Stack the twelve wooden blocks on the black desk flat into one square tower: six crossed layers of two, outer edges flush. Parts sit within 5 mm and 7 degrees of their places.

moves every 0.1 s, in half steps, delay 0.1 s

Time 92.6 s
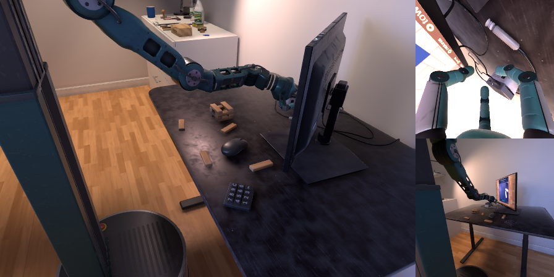C534 R591615497572557539438527574047t500468652i528516653m473516652e483574455

R500482500e500482500
R500468500e500468498
R498456500e498462498
R498448498e498462498
R500450500e498460498
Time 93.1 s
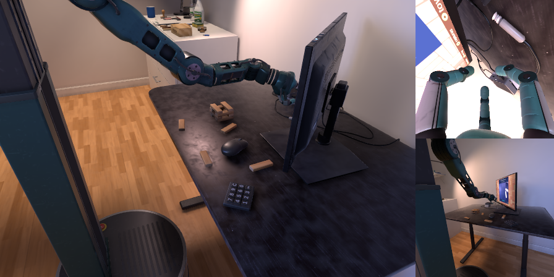C534 R591608497572557539438527574047t500468652i528516653m473516652e482568455

R500458500e500460500
R500462500e500460500
R500462500e500460500
R500464500e500460500
R500462500e500460500
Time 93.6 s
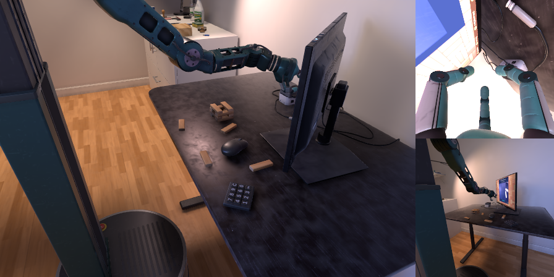C534 R591596497572557539438527574047t500468652i528516653m473516652e482557455

R500460500e500460498
R500460500e500460498
R500466498e500460500
R500478500e502462500
R500492500
